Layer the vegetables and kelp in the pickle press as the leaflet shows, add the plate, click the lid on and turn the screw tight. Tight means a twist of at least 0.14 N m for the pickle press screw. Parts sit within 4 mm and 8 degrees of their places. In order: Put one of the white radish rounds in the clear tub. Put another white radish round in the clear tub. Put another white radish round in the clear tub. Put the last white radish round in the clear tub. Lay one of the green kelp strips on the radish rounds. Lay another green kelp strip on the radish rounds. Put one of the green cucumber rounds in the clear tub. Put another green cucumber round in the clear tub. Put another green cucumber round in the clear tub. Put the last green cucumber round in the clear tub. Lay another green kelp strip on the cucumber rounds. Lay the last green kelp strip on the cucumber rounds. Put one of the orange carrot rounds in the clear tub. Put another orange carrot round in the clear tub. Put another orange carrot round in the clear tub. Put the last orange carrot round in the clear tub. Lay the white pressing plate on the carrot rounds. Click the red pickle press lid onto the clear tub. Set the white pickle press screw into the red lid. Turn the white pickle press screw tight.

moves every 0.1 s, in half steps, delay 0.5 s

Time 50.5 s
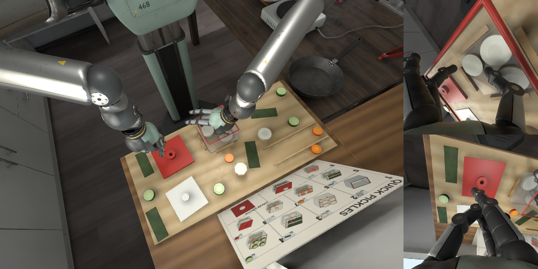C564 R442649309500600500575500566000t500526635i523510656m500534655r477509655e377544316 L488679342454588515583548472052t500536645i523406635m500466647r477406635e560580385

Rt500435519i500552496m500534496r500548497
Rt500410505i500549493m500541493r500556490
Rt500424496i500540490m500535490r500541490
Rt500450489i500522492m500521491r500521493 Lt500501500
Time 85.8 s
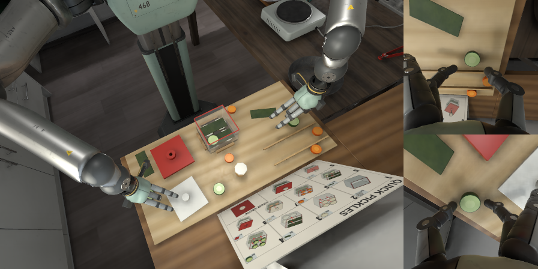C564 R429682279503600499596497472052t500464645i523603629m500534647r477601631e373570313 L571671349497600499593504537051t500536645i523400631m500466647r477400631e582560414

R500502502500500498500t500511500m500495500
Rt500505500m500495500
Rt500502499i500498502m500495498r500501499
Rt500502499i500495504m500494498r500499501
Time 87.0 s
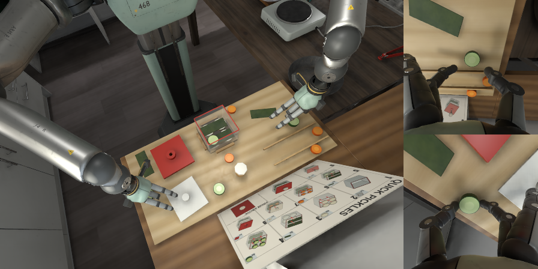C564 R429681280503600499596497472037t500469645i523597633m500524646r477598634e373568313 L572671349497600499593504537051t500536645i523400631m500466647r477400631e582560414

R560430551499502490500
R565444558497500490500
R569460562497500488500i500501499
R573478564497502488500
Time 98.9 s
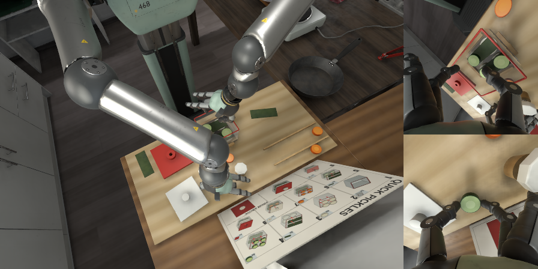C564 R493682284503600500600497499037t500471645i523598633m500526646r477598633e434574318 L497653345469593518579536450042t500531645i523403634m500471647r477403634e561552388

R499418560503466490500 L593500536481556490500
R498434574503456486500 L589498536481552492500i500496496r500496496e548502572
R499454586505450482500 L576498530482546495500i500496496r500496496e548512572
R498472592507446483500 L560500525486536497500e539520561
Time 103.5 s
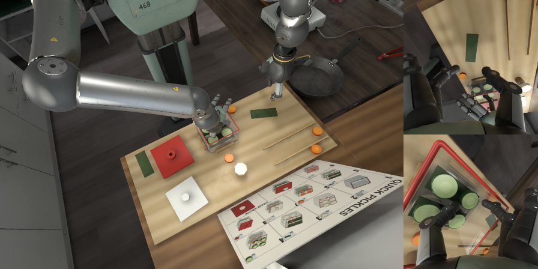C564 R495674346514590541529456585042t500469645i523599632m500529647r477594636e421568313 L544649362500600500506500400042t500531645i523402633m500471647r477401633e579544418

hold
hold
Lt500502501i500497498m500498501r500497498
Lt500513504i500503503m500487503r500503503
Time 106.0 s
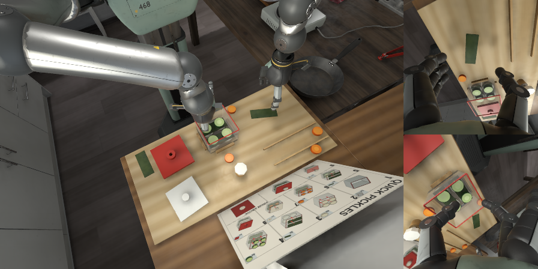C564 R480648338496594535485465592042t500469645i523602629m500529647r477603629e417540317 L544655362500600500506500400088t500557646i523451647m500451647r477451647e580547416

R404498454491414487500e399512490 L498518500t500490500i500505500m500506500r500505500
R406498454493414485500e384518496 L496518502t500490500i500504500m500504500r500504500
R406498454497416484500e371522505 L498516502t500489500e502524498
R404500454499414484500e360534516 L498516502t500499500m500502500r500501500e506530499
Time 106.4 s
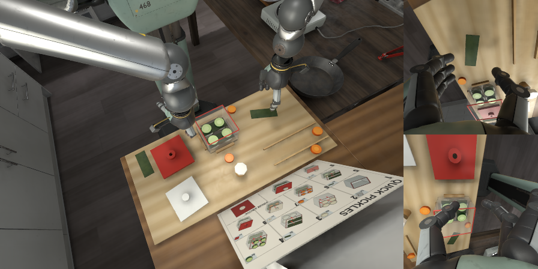C564 R461647328484597517430477567042t500469645i523602629m500529647r477603629e407535318 L544659362500600500506500400067t500549645i523464647m500464647r477465647e580549415

R413500459501420486500e373534526 L498516502t500497499i500503499m500503499r500503499e502524498
R427498464503432488500e397528532 L500514502t500498500i500500499m500501500r500501500
R450500476503452492500e432530522 L500514502t500495500
R475506490500474496500e469530507 L500512502t500495500i500499500m500499500
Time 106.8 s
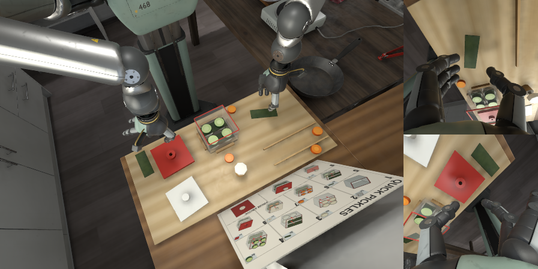C564 R440647318489599502401489511042t500469645i523602629m500529647r477603629e381538317 L544663362500600500506500400048t500538645i523472647m500472647r477471647e580552414

R490506497500490500500e492518499 L502512502t500498500i500500501m500501500r500501500
R498502500 L502510502t500497499i500502500m500502499
L500508502t500499500i500499501m500500499r500500499
L500506502t500498500i500499500m500499500r500499500
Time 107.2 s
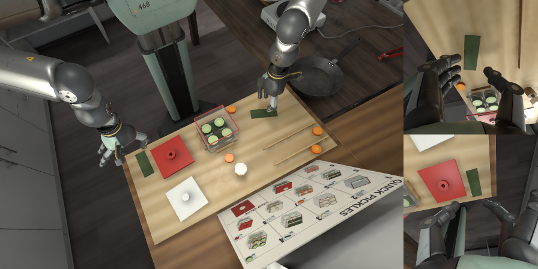C564 R423648309500600500409500458042t500469645i523602629m500529647r477603629e357545323 L544667362500600500506500400042t500534645i523474646m500474647r477473647e581556413

R500498502 L500504502i500499500r500499500
L500504502
hold
L500502502
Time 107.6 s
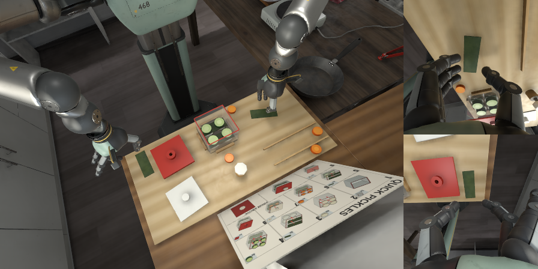C564 R421649308500600500413500451042t500469645i523602629m500529647r477603629e355548324 L544669362500600500506500400038t500530645i523474646m500474646r477474647e581558412

hold
hold
hold
hold
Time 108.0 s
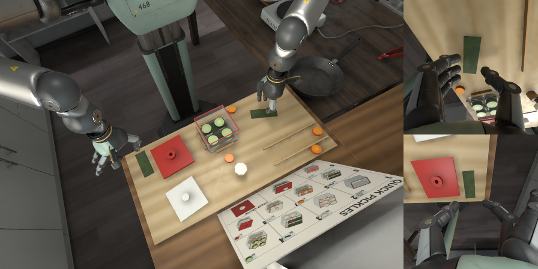C564 R421649308500600500413500451042t500469645i523602629m500529647r477603629e355548323 L544671362500600500506500400038t500529645i523473647m500473647r477473646e581558412

hold
hold
R502498504 L502498502
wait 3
L502510502
L502526502500502502500e504530500
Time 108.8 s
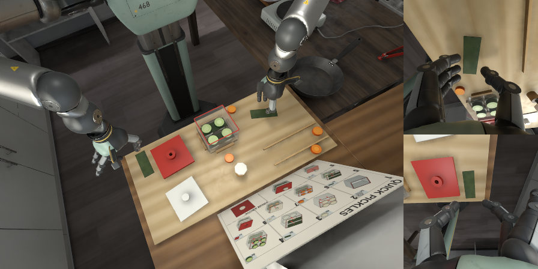C564 R421649308500600500413500451042t500469645i523602629m500529647r477603629e355548323 L544671362500600500506500400038t500529645i523473647m500473647r477473646e581558412

L502544502e504548498
L502554502
L500548502
L498532502
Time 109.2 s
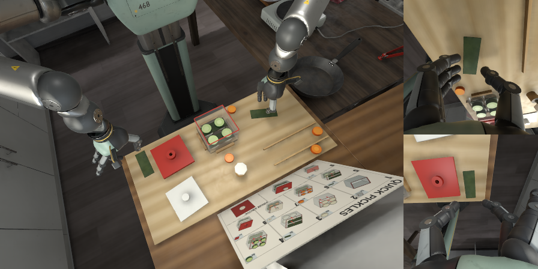C564 R421649308500600500413500451042t500469645i523602629m500529647r477603629e356548323 L544671362500600500506500400038t500529645i523473647m500473647r477473646e581559412

L498514502
hold
hold
hold
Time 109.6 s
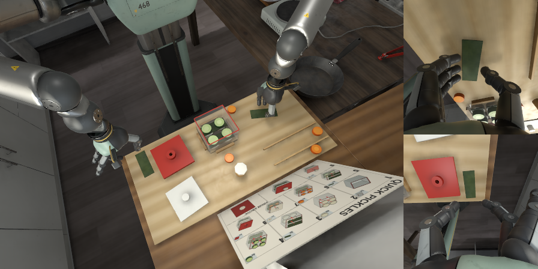C564 R421649308500600500413500451042t500469645i523602629m500529647r477603629e356547323 L545681362500600500505501400038t500529645i523473647m500473647r477473646e581568411

Rm500501500 Lt500501500
Rt500494502i500496503m500507501r500496503
Rt500479505i500487510m500517503r500487510
Rt500464502i500478514m500533502r500482512
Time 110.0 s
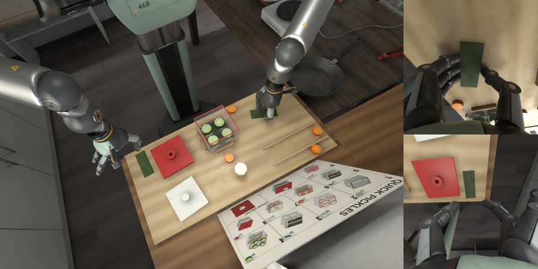C564 R421649308500600500413500451042t500469645i523602629m500529647r477603629e356547323 L545684362500600500505500400037t500528645i523473646m500473647r477473646e581569411

Rt500464499i500476514m500534499r500476513
Rt500471495r500482509 Lt500501501
Rt500484496m500516497
Rt500492497i500496502
Lt500502501
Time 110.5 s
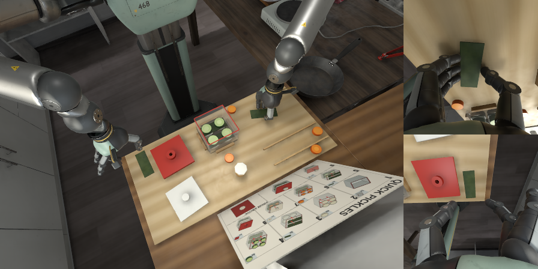C564 R421649308500600500413500451075t500453649i523592637m500545650r477592637e356547323 L545684362500600500505500400037t500528645i523473646m500473647r477473646e581569411

Lt500499500i500501500m500502500r500501500
Lt500495500i500505500m500505500r500505500
Lt500491500i500508500m500509500r500508500
Lt500488500i500511500m500511500r500511500
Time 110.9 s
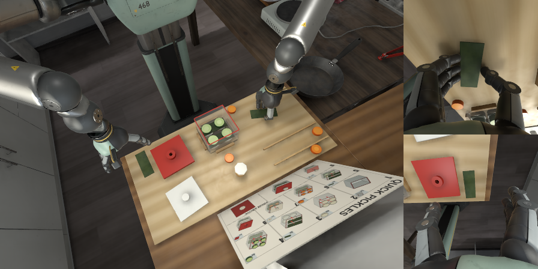C564 R421649308500600500413500451126t500427646i523575646m500573647r477575646e356547323 L545684362500600500505500400037t500528645i523473646m500473647r477473646e581569411

Lt500495500i500501500m500501500r500501500
Lt500495498i500502499m500503499r500502499
Rt500502500i500498500m500498500r500497500 L500502504i500501499m500502499r500502499
R500502502t500506500i500495500m500494500r500494500 L500488504t500497499i500502500
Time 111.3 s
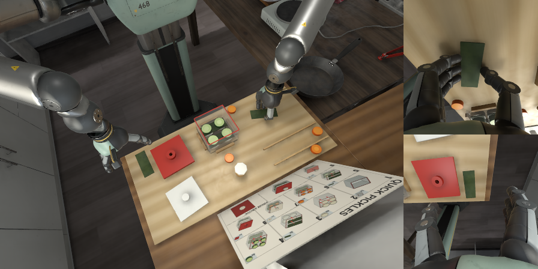C564 R421649308500600500413500451126t500425645i523574647m500574647r477575646e356547323 L545684361500600499505499400032t500526645i523476646m500477647r477477647e581569411

R500506502t500509500i500492500m500492500r500491500 L498468502500498500500
R500508504t500510500i500490500m500490499r500490500 L488438495496496500500
R498508506t500510500i500489500m500490499r500490500 L475414490494494500500
R496510506t500508500i500489500m500489500r500489500 L457408482490490497500
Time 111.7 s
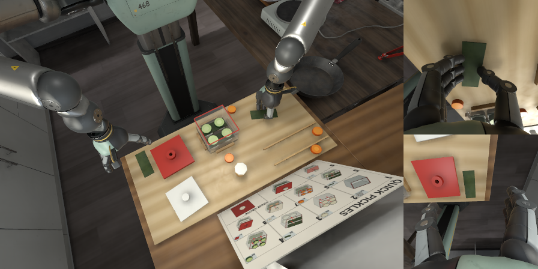C564 R421649308500600500413500451126t500425645i523574647m500574647r477574646e356547323 L545684362500600500505500400023t500521645i523480646m500480646r477480646e581569411

R496512506t500506500i500489500m500490500r500489500 L442414471486486497500e484456479
R498514506t500506500i500489500m500489500r500489500 L429430462484482497500e471460457
R498514506t500506500i500489500m500489500r500489500 L419444457480480496500
R498514504t500507499i500489500m500488500r500488500 L411466454478480494500
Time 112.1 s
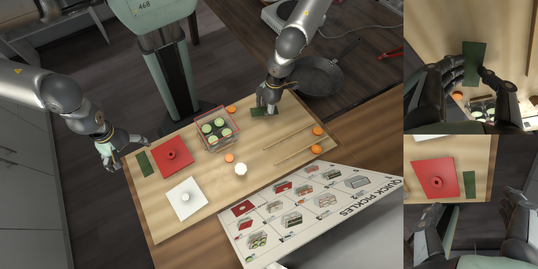C564 R421651308500600500413500451107t500436645i523562647m500562647r477562647e356548323 L542672360500600497508497400023t500522645i523481647m500481647r477481646e581563413

R498516506t500508499i500489500m500488500r500488500 L407486454478478494500
R500518506t500509500i500489500m500488500r500488500e500522494 L404496452476476494500
R500518506t500510500i500488500m500488500r500488500e499526494 L406498450477476492500e398484399
R498518504t500510500i500488500m500488500r500489500 L417500459481480492500e391472413
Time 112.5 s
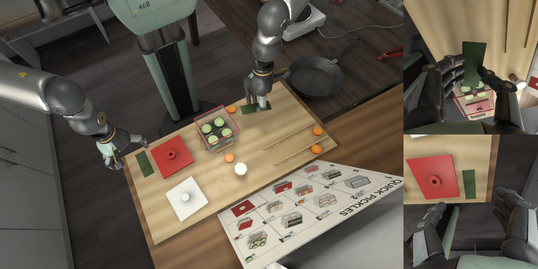C564 R420654309500600500413500451088t500443646i523549647m500549647r477549646e356550323 L527656352503599485520484403023t500522645i523481647m500481647r477481646e576554406

R498518504t500510500i500495500m500495500r500495500 L434500468485484493500e409482436
R502518504t500510500i500495500m500495500r500495500 L461502483490490495500e443492463
R504516504t500511500e502518494 L486506495e469494483
R504514504t500511500r500498500e500522496 L500506502e486490495
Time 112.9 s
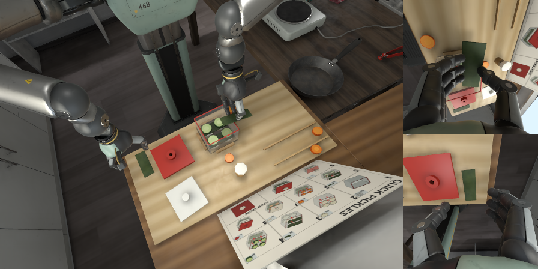C564 R420658310500600500413500451065t500452645i523536647m500535647r477535647e356554322 L507654340512595470535467412023t500522645i523481647m500481647r477481646e559552385

R502514504t500503499i500497499m500497499r500497499e500520498 Le490488497
R500514502t500501500i500499500m500499500r500499500
R500514502t500503500r500500501
R500512504t500502500i500499500r500500501
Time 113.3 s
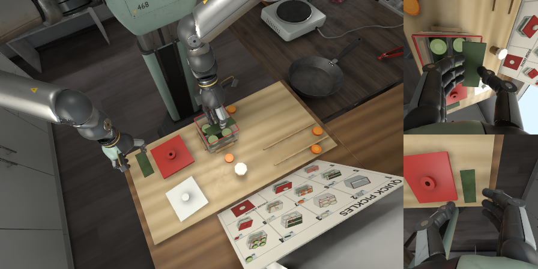C564 R420662310500600500413500451047t500463645i523529647m500528647r477528647e356557321 L497655335518592464540460418023t500522645i523481647m500481647r477481646e544549375

R502510502t500504500m500499500r500499500
R502508502t500502500i500500499m500501500r500500499
R502506504t500502500i500501500
R500506504i500501500m500501500r500501500 L500498502
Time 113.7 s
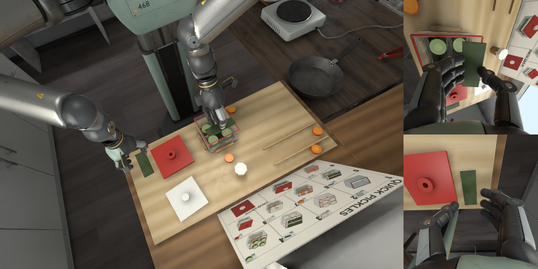C564 R420666310500600500413500451041t500467645i523527647m500526646r477526647e356560320 L497655335518592464540460418023t500522645i523481647m500481647r477481646e543547375

R500506502
hold
R502502502
hold
